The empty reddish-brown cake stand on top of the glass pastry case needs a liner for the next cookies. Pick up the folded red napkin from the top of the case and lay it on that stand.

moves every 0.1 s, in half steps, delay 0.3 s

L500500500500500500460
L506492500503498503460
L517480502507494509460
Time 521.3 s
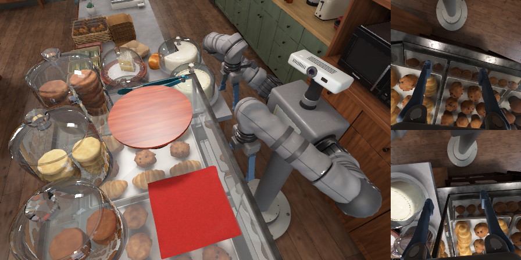C551 R530680440500600500536500407124e514654513 L533680357500600500537500407124e595641308

L533456499515482517500
L551430496527466524460
L556412491538448525460
L554404485548436524461
L542408480551428519500
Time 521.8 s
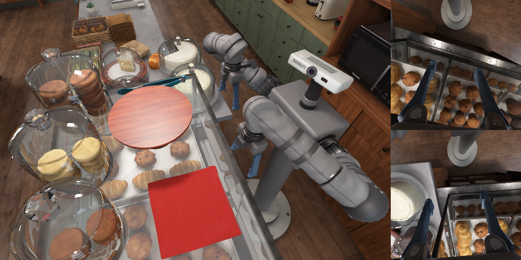C551 R530680440500600500536500407124e514654513 L537674357491599507545510411084e602643303

L530412475554424516500
L517418470553422510500
L505424467552420508500
L494432462549418505500
L484440459548416501500
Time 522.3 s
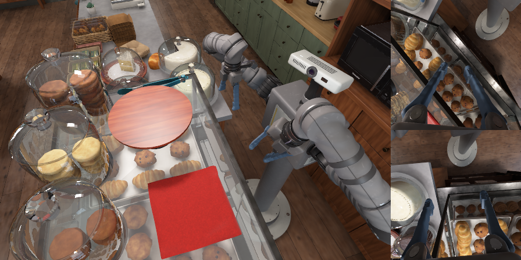C551 R530680440500600500536500407124e514654513 L546652352463587533579548462045e618651292

L475446455546416500500
L466450451544414500500
L463456448542412501500e519492503
L460460445542412501500
L457464443540410501500
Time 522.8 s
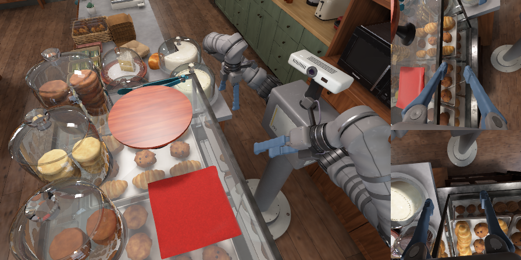C551 R530680440500600500536500407124e514654513 L543641344443576532582551526045e624654290

L454466440538410504500
L454470438535408507500
L453474434532406510500
L454480432528404513500
L454482430525402516500
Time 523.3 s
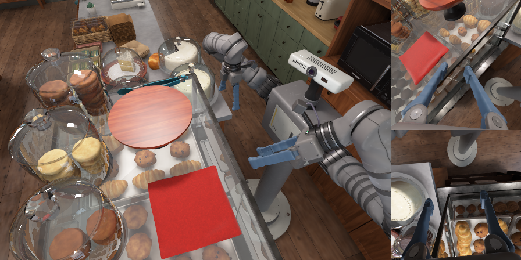C551 R530680440500600500536500407124e514654513 L533633331428569509543534583045e625651292

L455488427520400519500
L456494423515400523500
L458500422510400528500
L462502421503402532500
L465504427497410534500
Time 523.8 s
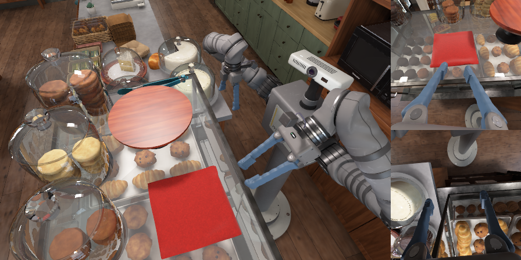C551 R530680440500600500536500407124e514654513 L523629315429562467471517594045e621643298

L470504438493424533500
L478504452491442527500e473470537
L487504466493460521500e485476529
L493502481495478512500e495482520
L497502490498490507500
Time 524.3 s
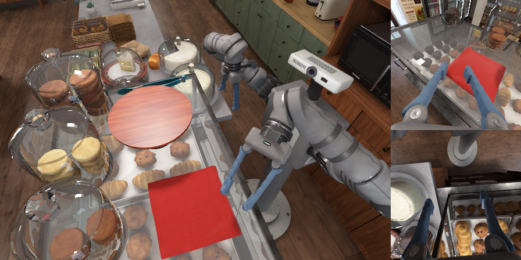C551 R530680440500600500536500407124e514654513 L516630300450547427419503559045e612635307

hold
L500500500
hold
hold
L495512491
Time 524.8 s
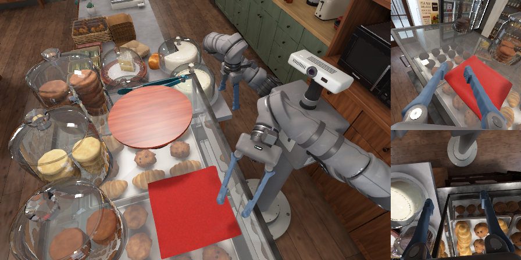C551 R530680440500600500536500407124e514654513 L515630298455542422413500550045e612633309

L490532478499502498500
L485554467e502528470
L482570466500502500500e508528469
L487570475500502500500
L492556486
L498534492
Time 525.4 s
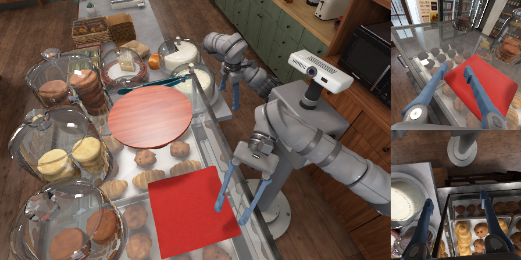C551 R530680440500600500536500407124e514654513 L513638293454542422414500551045e612637306

L499516498
hold
hold
L494506502502500499490
L491506505502500499490
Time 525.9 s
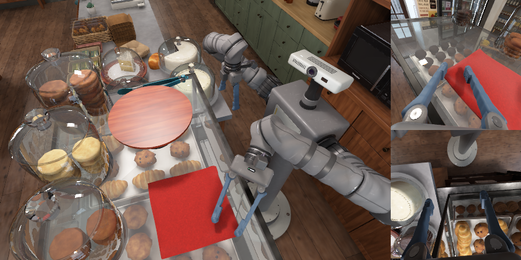C551 R530680440500600500536500407124e514654513 L512645292453542422414500551045e612639303

L487506506502500499490
L485506506
L485506506
L487506506502500499490
L491506505502500499490
L494506502500500500490
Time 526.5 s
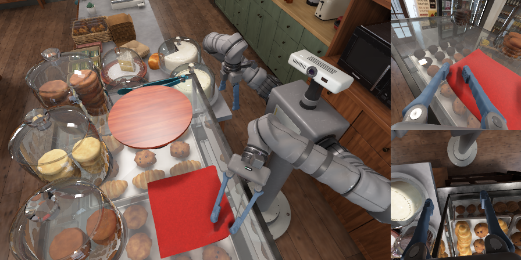C551 R530680440500600500536500407124e514654513 L509645293453542422414500551035e610639304

L496506501500500500490
L498506501500500500490
L498506501502500499490
L500506500502500499490
L499504498502500499492
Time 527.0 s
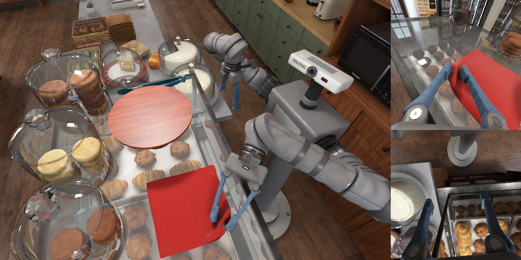C551 R530680440500600500536500407124e514654513 L509645293453542422414500551025e609639304

L499504498502500499492
L499504498502500499495
hold
L500504500
hold
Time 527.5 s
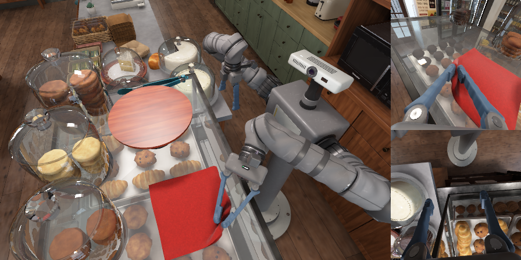C551 R530680440500600500536500407124e514654513 L508645293453542422414500551003e609639304

L498502501499500498500
L497492503499504498500
L493476506500508500500
L484446517500516500500
L474420528500524500500
L460404544498534501500
L450402558499538502500
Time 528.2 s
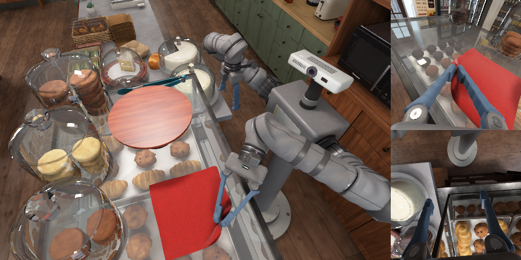C551 R530680440500600500536500407124e514654513 L508643294451542424416500554002e609638305

L438410569499542502500
L429422580499542502500
L421438588497542503500
L418450593497540505500
L418466593497536505500
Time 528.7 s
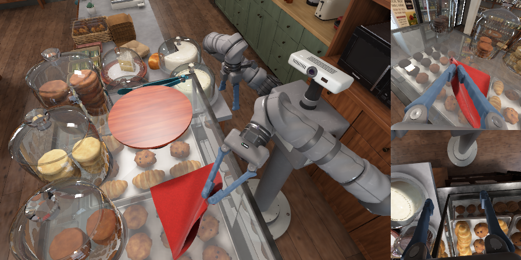C551 R530680440500600500536500407124e514654513 L498623305434543438432500573002e604635310

L425476587499532504500
L442486568499524504500
L459492547499518504500
L480496524
hold
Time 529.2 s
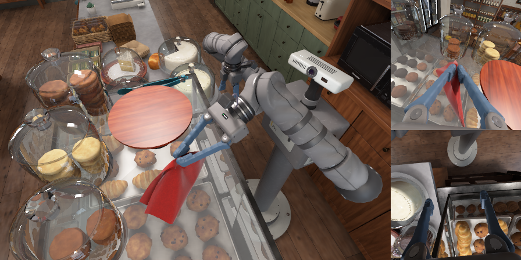C551 R530680440500600500536500407124e514654513 L481614324419540458454500589002e592635317

hold
hold
L499500498
hold
hold
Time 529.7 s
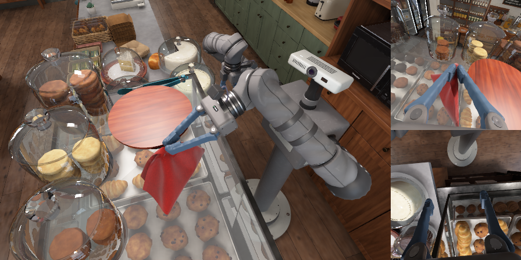C551 R530680440500600500536500407124e514654513 L477614329416539462459500591002e591636317

hold
hold
hold
hold
hold
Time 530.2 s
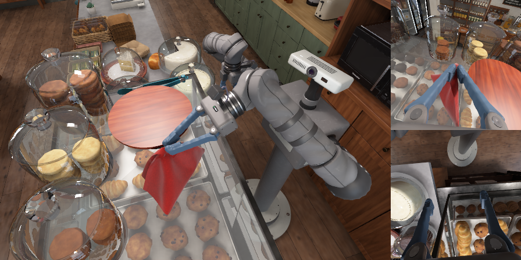C551 R530680440500600500536500407124e514654513 L477614329416539462459500591002e590636317

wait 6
L492500517500502500500
L483500536500504500500
L468500571500510500500
L457500599500516500500
L448502618500524500500
L445504625500532500500
L443506626500538500500
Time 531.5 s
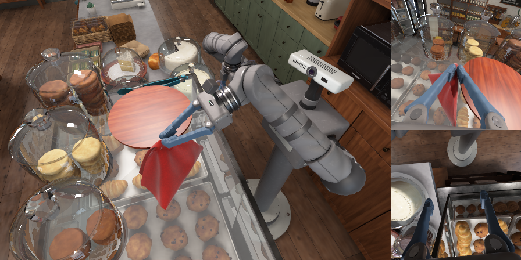C551 R530680440500600500536500407124e514654513 L472614338414539466464500593002e586635322

L445504623500542500500
L445506625501542502500
L447508623501542502500
L452512613501536502500
L458512597501530502500
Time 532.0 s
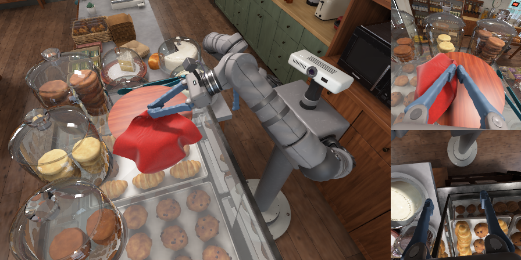C551 R530680440500600500536500407124e514654513 L460614366409540490489500599002e575637332

L468512573501518502500
L478510550500510500500
L489506526
L497502511500502500500
hold
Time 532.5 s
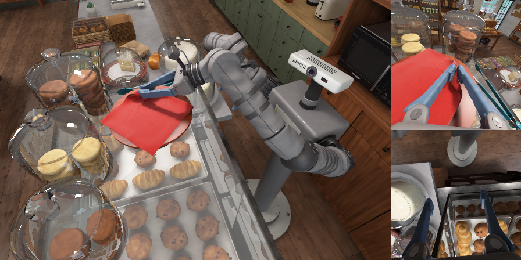C551 R530680440500600500536500407124e514654513 L452617385408539508509500600002e567641341

hold
L496500509500502500540
L493500521500504500540
L486500539500506500540
L482500557500508500536
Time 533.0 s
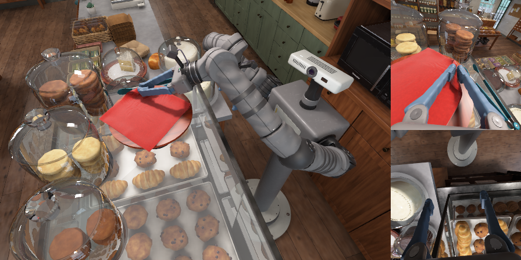C551 R530680440500600500536500407124e514654513 L451617387408539509510500600002e566641342

L477500573500510500500
L480496578500512500500
L504474567501510502500
L538452546501508502500
L571440518
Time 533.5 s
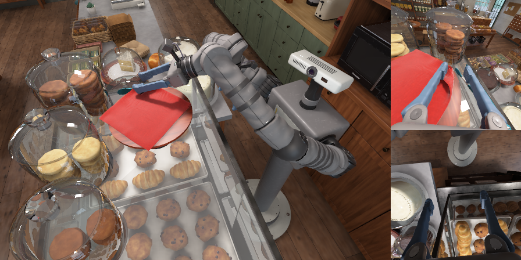C551 R530680440500600500536500407124e514654513 L447617399409540515516500599044e563641352

L588444496
L590456481
L583466477
L561478481
L540486487
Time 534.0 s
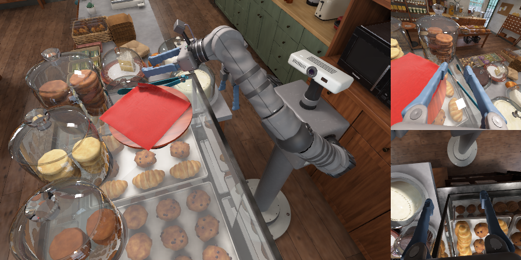C551 R530680440500600500536500407124e514654513 L463606403409538518519500598044e569635350

L521496494
hold
hold
hold
hold
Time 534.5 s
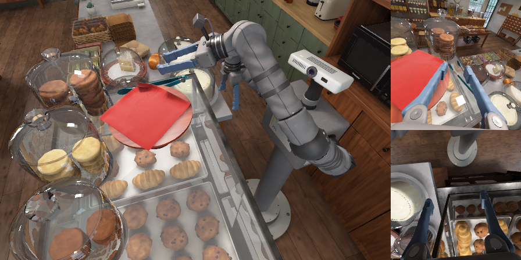C551 R530680440500600500536500407124e514654513 L470604401410539518520500598044e574632344

hold
hold
hold
hold
hold
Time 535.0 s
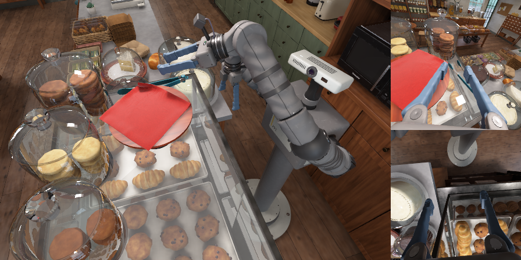C551 R530680440500600500536500407124e514654513 L470604401410539518520500598044e574632344

hold
hold
hold
hold
hold
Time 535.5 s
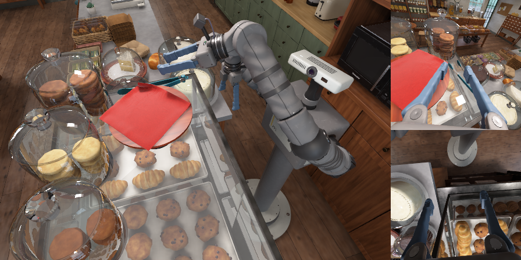C551 R530680440500600500536500407124e514654513 L470604401410539518520500598044e574632344

done
